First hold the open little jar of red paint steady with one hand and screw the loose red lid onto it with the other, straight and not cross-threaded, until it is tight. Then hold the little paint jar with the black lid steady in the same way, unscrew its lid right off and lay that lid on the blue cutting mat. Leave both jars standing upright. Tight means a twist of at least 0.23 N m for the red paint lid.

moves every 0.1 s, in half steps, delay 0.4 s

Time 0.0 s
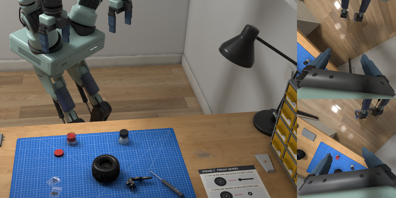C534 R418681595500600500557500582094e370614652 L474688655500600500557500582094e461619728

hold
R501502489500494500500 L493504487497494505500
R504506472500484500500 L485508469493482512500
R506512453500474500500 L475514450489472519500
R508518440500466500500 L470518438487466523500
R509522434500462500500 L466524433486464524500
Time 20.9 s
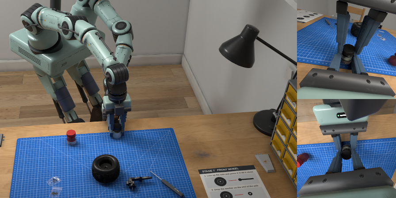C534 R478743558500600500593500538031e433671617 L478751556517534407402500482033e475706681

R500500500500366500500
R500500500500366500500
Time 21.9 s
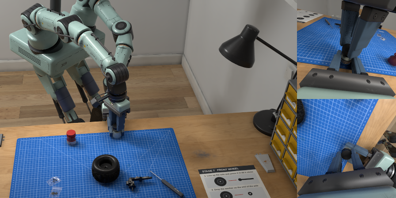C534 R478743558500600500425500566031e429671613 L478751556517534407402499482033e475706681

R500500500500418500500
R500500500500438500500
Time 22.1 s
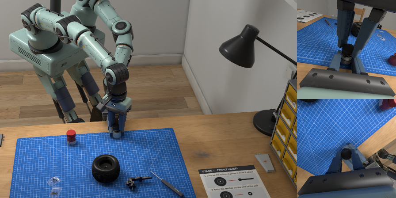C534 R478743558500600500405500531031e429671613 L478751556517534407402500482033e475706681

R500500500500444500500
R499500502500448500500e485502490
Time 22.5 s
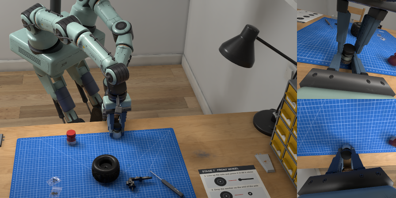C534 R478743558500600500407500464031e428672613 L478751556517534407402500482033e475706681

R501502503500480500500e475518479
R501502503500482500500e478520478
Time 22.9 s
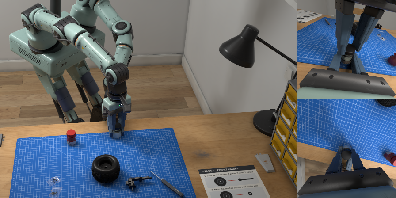C534 R478743558500600500423500437031e426672611 L478751556517534407402499482033e475706681

R502500501501484498500e477548476
R498496499501490498500
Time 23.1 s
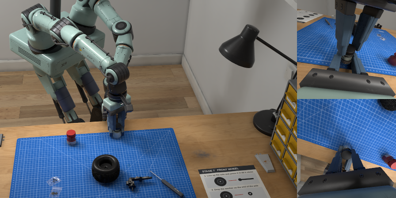C534 R478743558500600500427500432031e424674609 L478751556517534407402500482033e475706681

R498492499
hold
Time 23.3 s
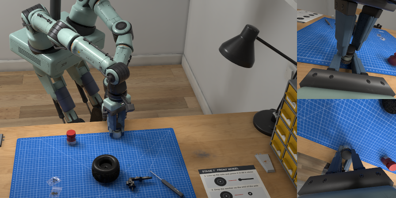C534 R478743558500600500431499427031e422676607 L478751556517534407402500482033e476706681

hold
hold
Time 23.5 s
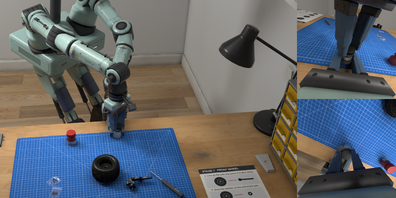C534 R478743558499600500435499424031e420679605 L478751556517534407402499482033e476706681

R500500500
hold
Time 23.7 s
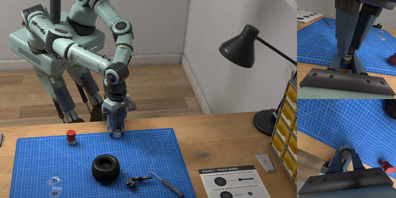C534 R478742558500600500437500423031e419681604 L478751556517534407402500482033e475706681

R498498499
R491484495500506500500
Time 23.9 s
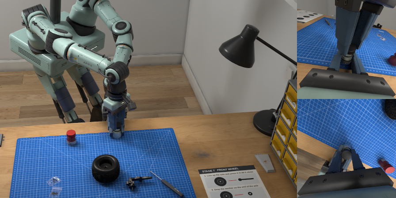C534 R478742558500600500437500422031e419681604 L478751556517534407402500482033e475706681

R481468489500512500500 L500500500500500500532
R455464478500520500500e459480484
R432474467500526500500
R413506459500532500500
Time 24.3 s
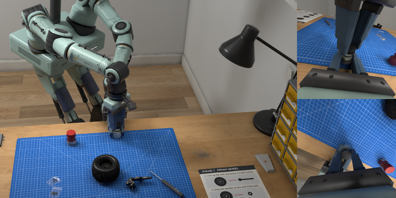C534 R478742558500600500437500422031e419681605 L478751556517534407402500482033e475706681

R415536460500532500500
R436566471500530500500
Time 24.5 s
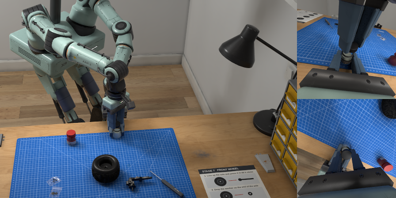C534 R477740557500600500435500424031e418680604 L478751556517534407402500482039e475706681

R458578481500528500500 L500500504
R480572491500522500500 L495496525
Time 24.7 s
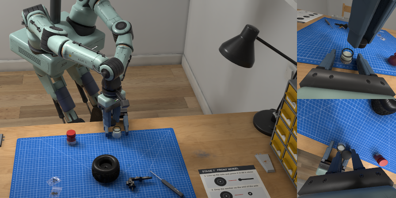C534 R471737555500600500429500429031e413678602 L478751556517534407402500482065e475706681

R491558495500518500500 L492490551
R498536499 L488476576
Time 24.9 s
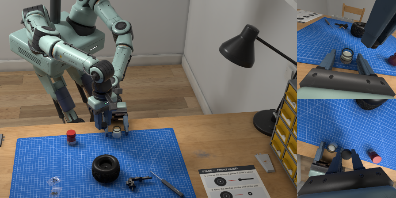C534 R464739551500600500422500437031e406677600 L478751556517534407402500482065e475706681

R500520500 L486462586e574454560
L486454579e562446553
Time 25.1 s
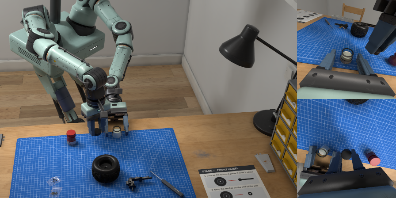C534 R459746549500600500417500444031e403680598 L478751556517534407402500482065e475706681

R500504500500500500517 L489454565e546450544
L492468539e527468526
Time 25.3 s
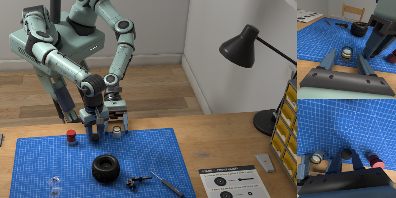C534 R458751549500600500414500449031e402682598 L478751560517534407402500482065e480705684

L497484519e511484513
R500498500 Le503494504
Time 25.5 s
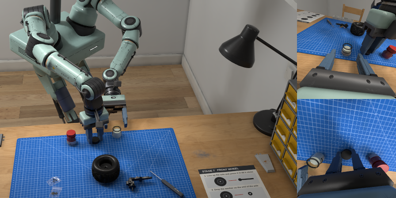C534 R458753549500600500413500451031e402683597 L476748567517534407402500482065e486702689

R500496500
R500480500
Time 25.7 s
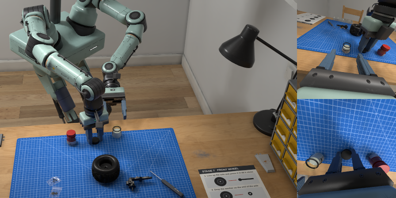C534 R458754549500600500413500451043e402683597 L475743574517534407402500482065e491697693

R499460502
R498436503
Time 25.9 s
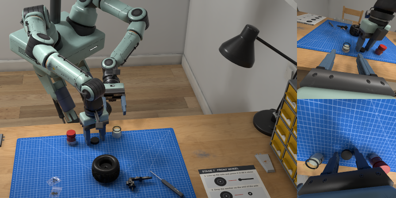C534 R458754549500600500413500451048e402684597 L475741576517534407402500482065e493695695

R496418507e487458502
R493408512e480452503
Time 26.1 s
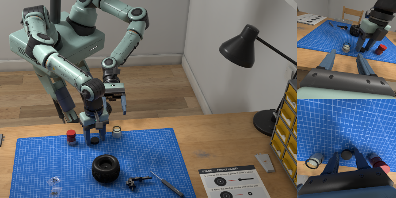C534 R458754549500600500413500451048e402684598 L475741576517534407402500482065e493695695

R488408518
R485416524 L500500500
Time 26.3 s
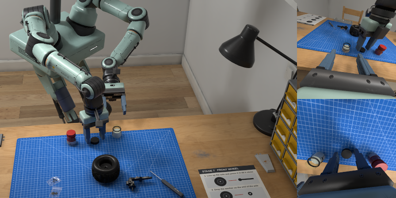C534 R458751549500600500413500451048e402682598 L475741576517534407402500482065e493695695

R484428525
R489454519
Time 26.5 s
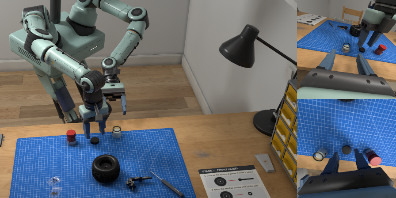C534 R458744549500600500413500451048e401678598 L475741576517534407402500482065e492695695

R495478509
hold
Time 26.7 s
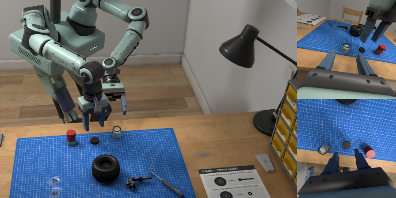C534 R457736551500600500413500451048e399674598 L475741576517534407402500482065e493695695

hold
hold
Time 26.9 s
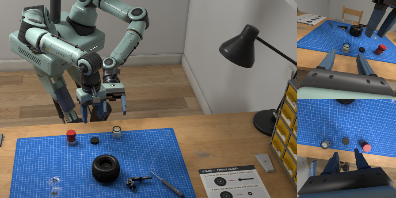C534 R455729553500600500413500451048e396669599 L475741576517534407402500482065e493695695

hold
R500500500
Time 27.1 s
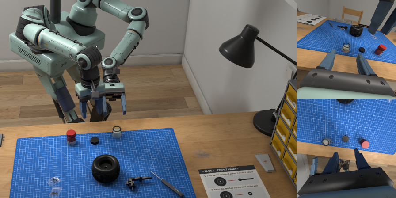C534 R455726554500600500413500451048e395667599 L475741576517534407402500482065e493695695

hold
hold
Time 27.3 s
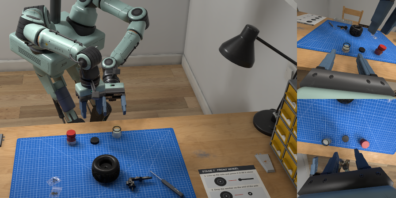C534 R455726554500600500413500451048e395667599 L475741576517534407402500482065e493695695

hold
hold
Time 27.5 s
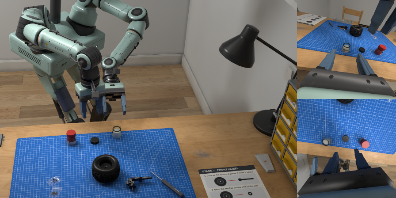C534 R455726554500600500413500451048e395667599 L475741576517534407402500482065e493695695

hold
hold
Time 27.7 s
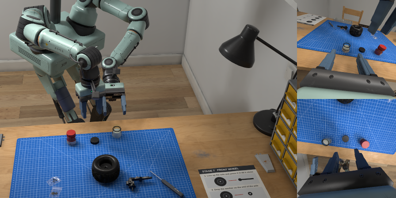C534 R455726554500600500413500451048e395667599 L475741576517534407402500482065e493695695

hold
hold
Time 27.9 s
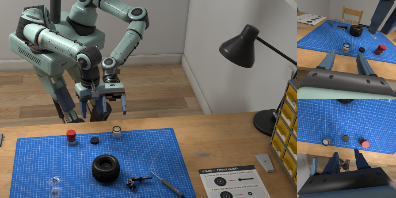C534 R455726554500600500413500451048e395667599 L475741576517534407402500482065e493695695

done
